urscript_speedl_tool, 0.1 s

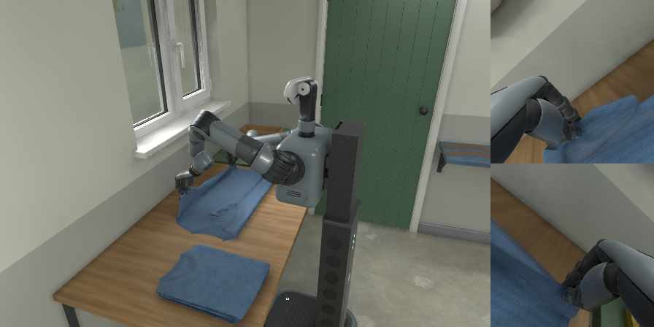R -109 845 1890, -15 99 5, -92 -16 35, 0, tips 16 36 124, 24 50 125, 6 52 126, -13 47 121. L -317 789 1457, -12 99 4, 93 13 -35, 0, tips 15 -38 124, 24 -52 125, 6 -51 126, -13 -47 121. Base. Camera 895, -1 41 91, 100 3 0

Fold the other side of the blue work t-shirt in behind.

speedl(in_tool([-0.002, -0.041, -0.034, -0.14, 0.02, 0.01]), a=5) # right
rq_move(255) # right
set_thumb([0.000, 0.000, 0.000]) # right
set_index([0.000, 0.000, 0.000]) # right
set_middle([0.000, 0.000, 0.000]) # right
set_ring([0.000, 0.000, 0.000]) # right
speedl(in_tool([0.000, 0.113, -0.050, 0.18, 0.03, -0.01]), a=5) # left
rq_move(255) # left
set_thumb([0.000, 0.000, 0.000]) # left
set_index([0.000, 0.000, 0.000]) # left
set_middle([0.000, 0.000, 0.000]) # left
set_ring([0.000, 0.000, 0.000]) # left
set_base([0.000, 0.000, 0.00])
